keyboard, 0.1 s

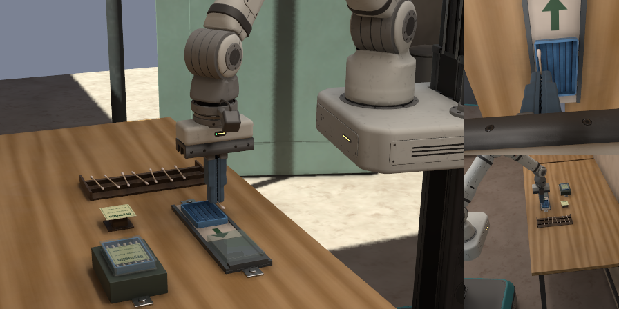R -28 448 1126, 0 100 0, -93 0 -37, 1. Camera 487, 0 32 95, 100 0 0

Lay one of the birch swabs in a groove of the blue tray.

> f4 x1
